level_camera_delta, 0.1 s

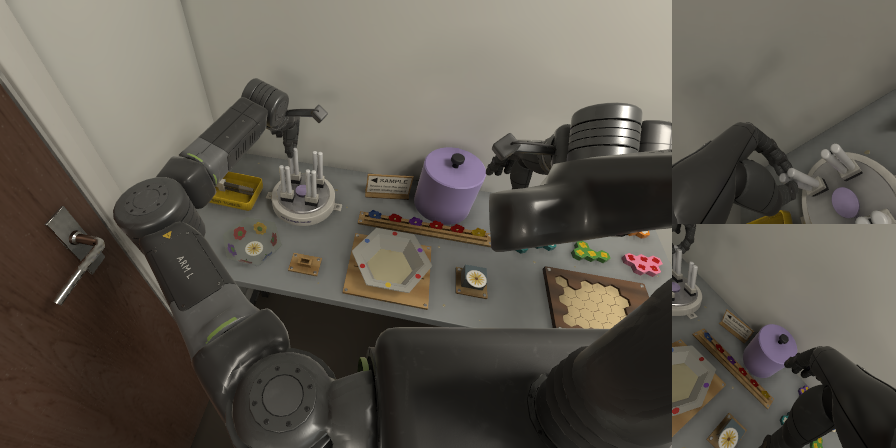R 306 462 453, 0 100 0, 0 0 100, 96, tips 15 -12 123, 21 106 124, 4 106 125, -13 107 122, -28 104 102. L -94 594 718, 0 100 0, -13 0 -99, 11, tips 15 -32 124, 18 -58 125, 7 -59 124, -10 -43 56, -22 -42 51. Base. Camera 741, 2 78 63, 100 -3 0

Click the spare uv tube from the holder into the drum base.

R500500500 L508472499500500500517t500509500i501488500m500489501r500501504l501501503 B500500500
